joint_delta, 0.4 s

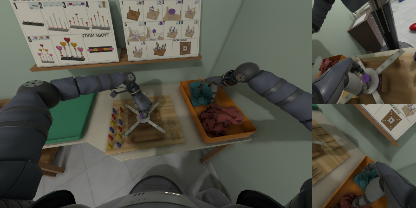R joints 67 64 -62 107 69 -65 23, 564 -287 220, 0 1 -100, 95 32 0, 92, tips 15 -7 124, 24 101 125, 6 100 125, -10 40 66, -21 40 60. L joints 86 29 -101 82 127 -74 -92, 479 74 129, 0 0 -100, 71 70 0, 10, tips 18 -29 124, 15 -65 125, 6 -45 63, -10 -43 56, -22 -41 51. Torso joints 702. Base. Head 0 49. Camera 129 -1 630, 66 0 -75, 0 -100 0

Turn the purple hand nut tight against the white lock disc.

R500500500500500500500501t500500500m500500500l500500500 L501498500498500496498490t498465484i507538481r500500500l500500500 B500500500
